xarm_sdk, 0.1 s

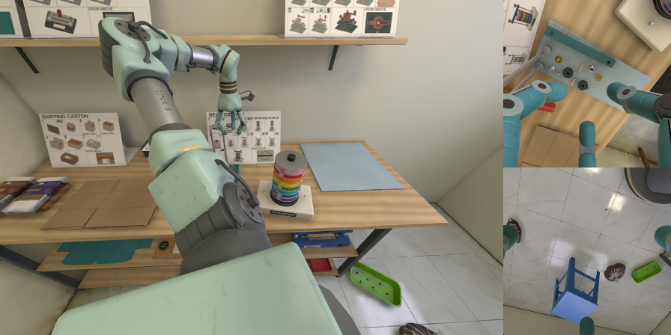R 280 -517 321, 1 0 -100, 42 91 0, 140, tips 0 -79 146, 67 39 146, -68 39 147. L 144 699 314, 1 0 -100, 67 -74 1, 45, tips 0 31 147, 26 -15 147, -27 -15 146. Base. Head 74 41. Camera 45 82 647, 21 72 -66, 96 -28 0
right.set_servo_cartesian([280.5, -517.2, 321.0, -180.0, 0.3, 155.2])
right.set_gripper_position(836)
right.move_thumb(0.0, -78.5, 146.3)
right.move_index(67.0, 38.6, 146.3)
right.move_middle(-67.5, 38.7, 146.5)
left.set_servo_cartesian([143.7, 699.2, 314.1, 179.6, -0.2, 42.0])
left.set_gripper_position(269)
left.move_thumb(0.0, 30.5, 146.9)
left.move_index(26.4, -15.5, 146.9)
left.move_middle(-26.5, -15.0, 146.3)
base.move(0.0, 0.0, 0.0)
head.move(73.7, 40.9)

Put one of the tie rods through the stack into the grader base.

right.set_servo_cartesian([280.8, -517.4, 320.8, -180.0, 0.3, 155.2])
right.set_gripper_position(835)
right.move_thumb(0.0, -78.6, 146.9)
right.move_index(67.1, 38.7, 146.2)
right.move_middle(-67.6, 38.7, 146.9)
left.set_servo_cartesian([120.0, 722.6, 305.9, 180.1, 0.1, 47.0])
left.set_gripper_position(270)
left.move_thumb(0.0, 30.0, 146.3)
left.move_index(26.3, -15.5, 146.9)
left.move_middle(-26.4, -15.7, 147.1)
head.move(73.5, 40.9)
